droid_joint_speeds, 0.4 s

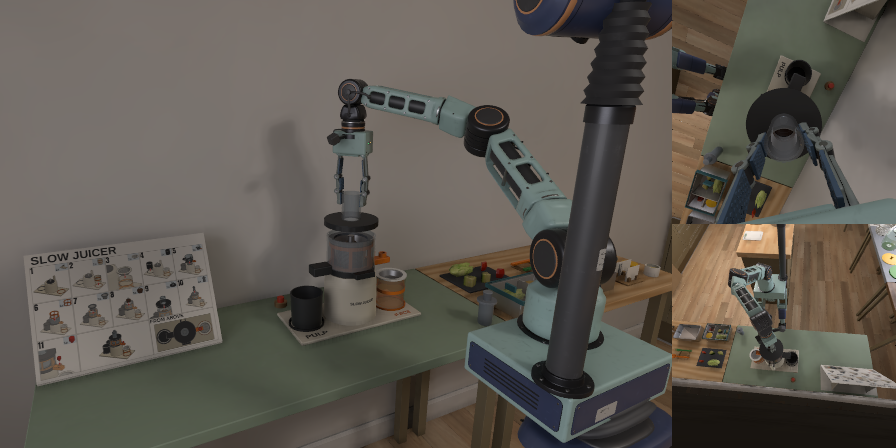R joints 18 56 79 56 124 -100 -90, 614 129 1104, 0 0 -100, 79 61 0, 54. Torso joints 332. Base. Camera -467 737 1401, 85 -44 -29, -46 -89 1

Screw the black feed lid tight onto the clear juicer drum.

[0.03, 0.03, -0.01, 0.08, -0.01, 0.07, 0.03, 0.74, 0.000, 0.000, 0.000, 0.000]
